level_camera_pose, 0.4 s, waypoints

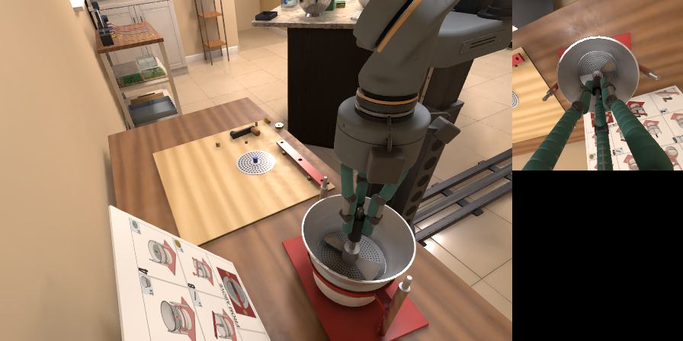R 136 359 293, 0 100 -1, 76 -1 -65, 19. Camera 533, -5 63 77, 100 7 0
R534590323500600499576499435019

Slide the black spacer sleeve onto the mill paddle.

R534597323500600499575499434001
